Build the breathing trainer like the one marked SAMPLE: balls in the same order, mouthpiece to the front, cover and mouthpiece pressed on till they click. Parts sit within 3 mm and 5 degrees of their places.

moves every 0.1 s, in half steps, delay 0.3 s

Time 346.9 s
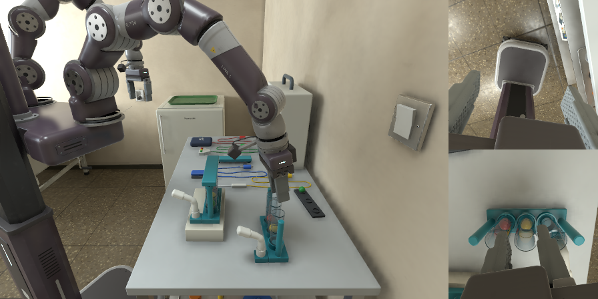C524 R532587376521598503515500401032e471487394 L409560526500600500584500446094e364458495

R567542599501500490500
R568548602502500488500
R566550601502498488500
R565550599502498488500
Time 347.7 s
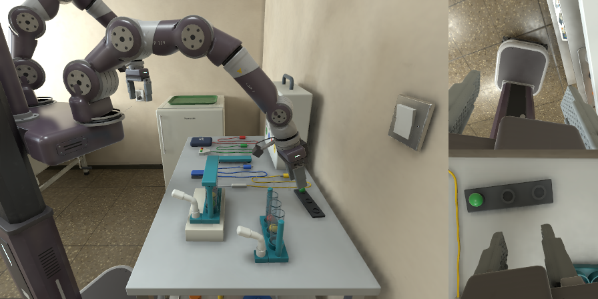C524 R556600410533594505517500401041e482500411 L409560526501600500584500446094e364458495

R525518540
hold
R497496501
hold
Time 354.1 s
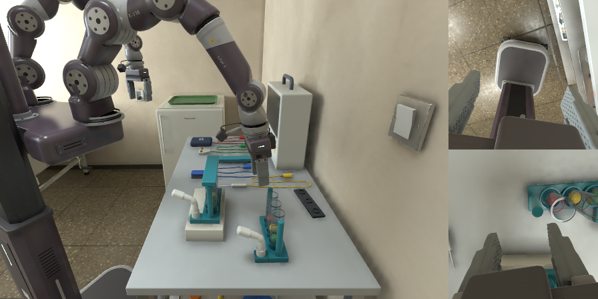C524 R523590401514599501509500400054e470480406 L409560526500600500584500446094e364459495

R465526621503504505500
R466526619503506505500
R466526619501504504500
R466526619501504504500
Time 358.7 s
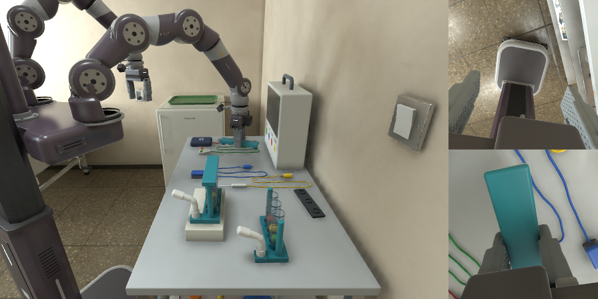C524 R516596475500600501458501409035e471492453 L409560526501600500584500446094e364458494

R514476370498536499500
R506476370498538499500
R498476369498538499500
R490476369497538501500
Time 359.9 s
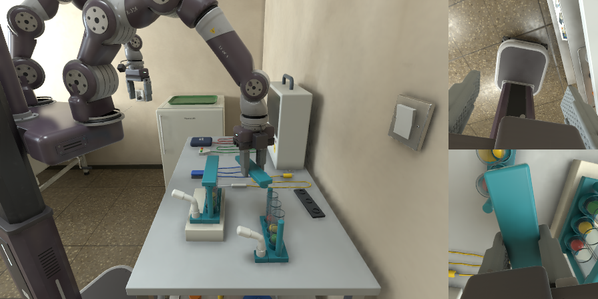C524 R517583393500600501404501472035e469478406 L409560526501600500584500446094e364459495

R492536480498524499500
R496512494
hold
hold
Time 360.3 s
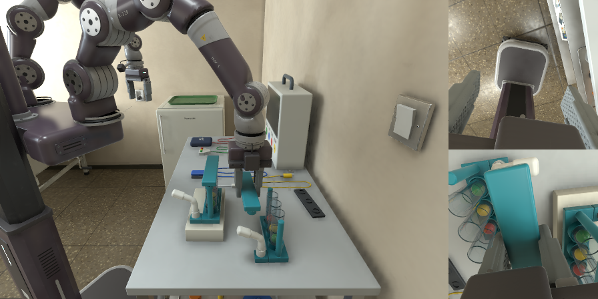C524 R512589376499600500400499500035e468481395 L409560526501600500584500446094e364459495

hold
hold
R526500498
R554500496
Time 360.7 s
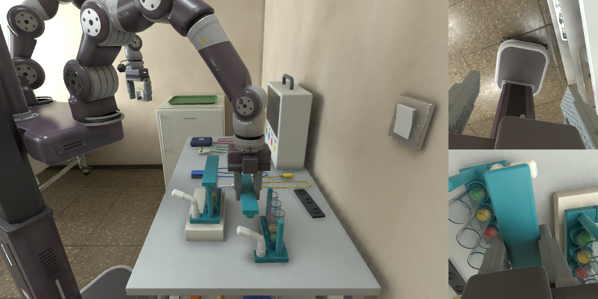C524 R512589376500600500400500501035e468482395 L409560526501600500584500446094e364459495

R568502497
R570504497
R551506497
R526508498
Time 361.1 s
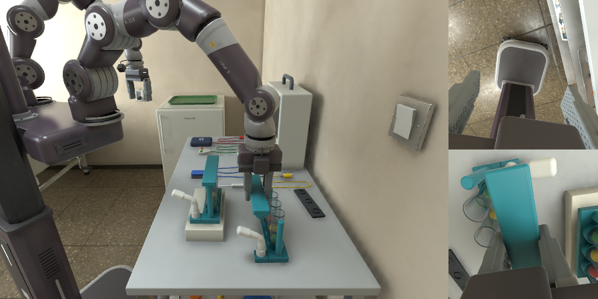C524 R520590376500600500400500501035e471485394 L409560526501600500584500446094e364459495

R509510499501502498500
R501510498
R496512499
R498512499
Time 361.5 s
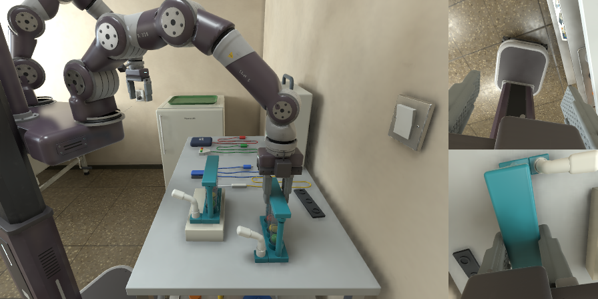C524 R530592375500600500400500501035e477493394 L409560526501600500584500446094e364458495

R498508499
hold
R496498501
hold
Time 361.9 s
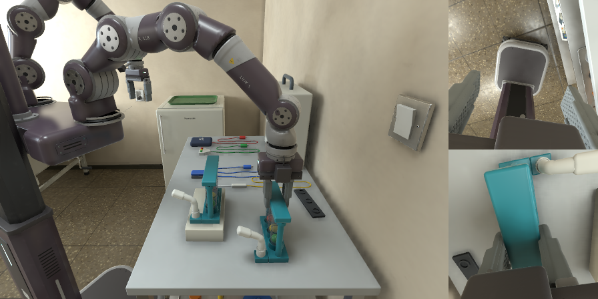C524 R530595375500600500400500502035e478496394 L409560526501600500584500446094e364459495

hold
R498504499
R498512499
R496518501
R496522501
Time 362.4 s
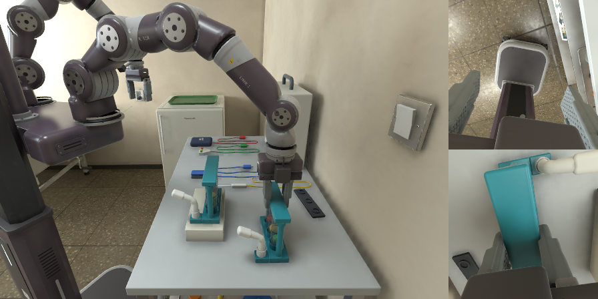C524 R530595375500600500400500502035e478496394 L409560526501600500584500446094e364459495

R496524501
hold
hold
hold
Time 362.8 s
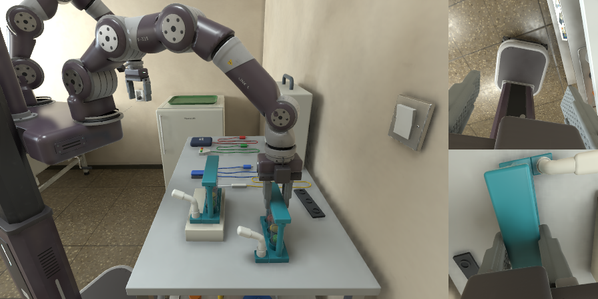C524 R530595375501600500400501502035e478497394 L408560526501600500584499446094e365458495

R496514499
R498506499
R498496499
R499490497
R496488499
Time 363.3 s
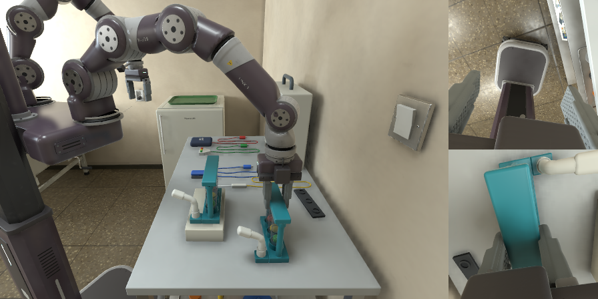C524 R530595375501600500400501502035e478497394 L408560526501600500584499446094e364459495

hold
hold
hold
hold
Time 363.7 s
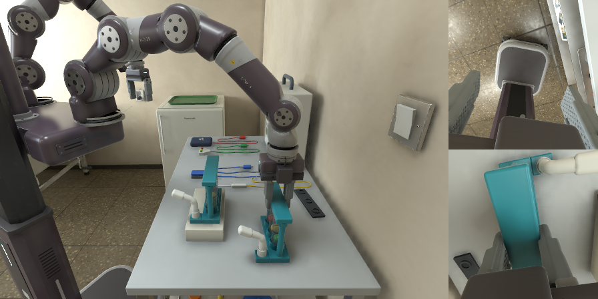C524 R530594375500600500400500502035e478496394 L409560526500600500584500446094e364459495

R500502500
R498504499500500500515
R496502499
hold
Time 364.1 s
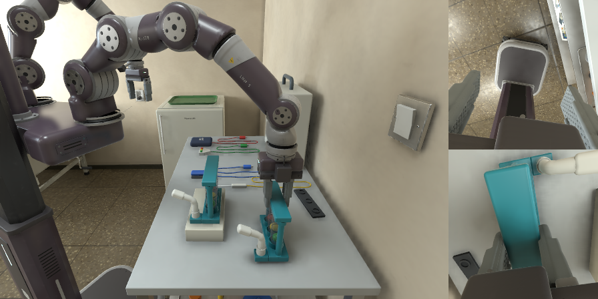C524 R530594375500600500400500502035e478496394 L409560526501600500584500446094e364458495

hold
R497496501
R498474499
R496450501500500500540
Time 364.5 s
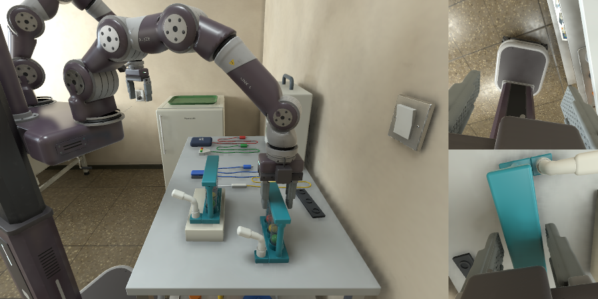C524 R530595375500600500400500502050e478496394 L409560526501600500584500446094e364458495

R482426505500500500540
R465414512500500500536
R445416520
R435428525
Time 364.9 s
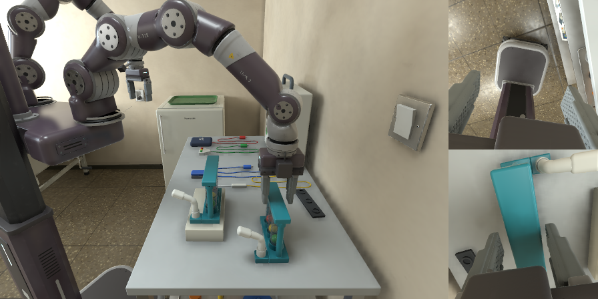C524 R530590375500600500400500502058e477493394 L409560526500600500584500446094e364458495

R438442522
R453456516
R472476508
hold
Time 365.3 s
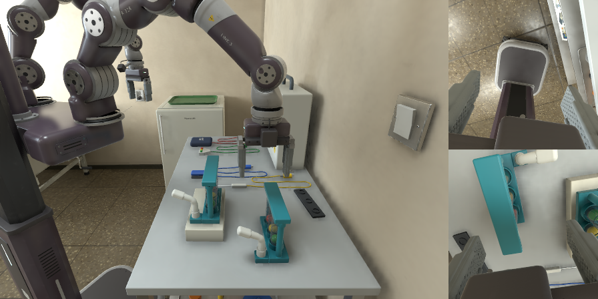C524 R520573379501600500400501502094e466476398 L409560526500600500584500446094e364459495

hold
hold
hold
hold
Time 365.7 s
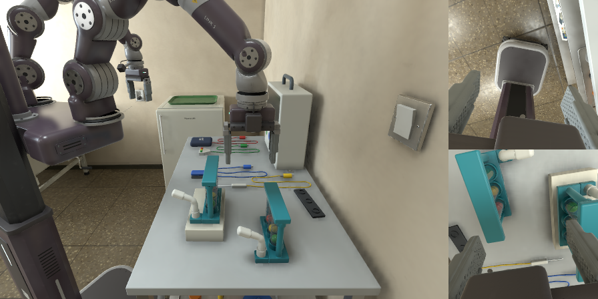C524 R514567381500600500400500502094e461470400 L409560526501600500584500446094e364459495

hold
R497498501
hold
hold
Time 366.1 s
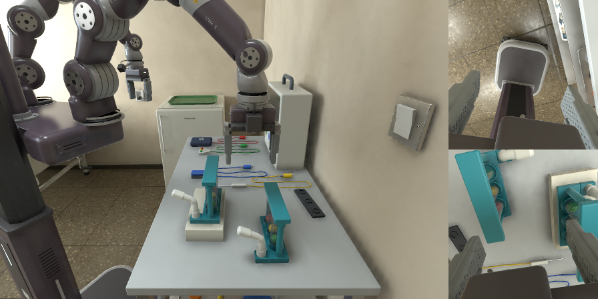C524 R514567381500600500400500502094e461470400 L409560526501600500584500446094e364459495

hold
hold
hold
hold
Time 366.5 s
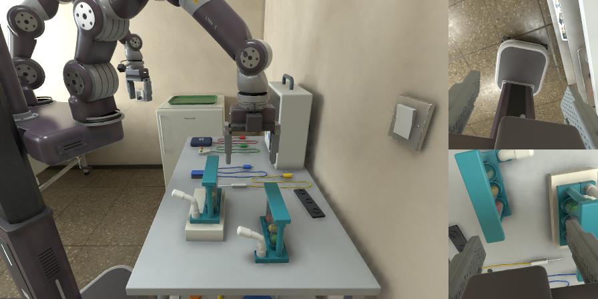C524 R514567381500600500400500502094e461470400 L409560526501600500584500446094e364459495

hold
hold
hold
hold
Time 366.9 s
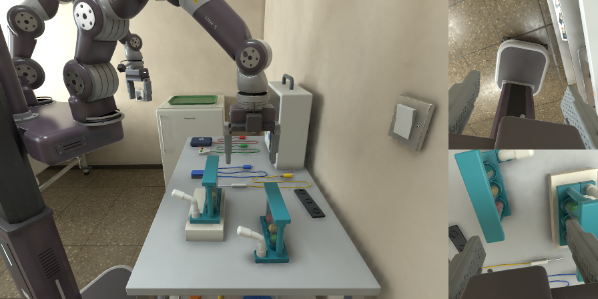C524 R514567381500600500400500502094e461470400 L409560526501600500584500446094e364459495

done
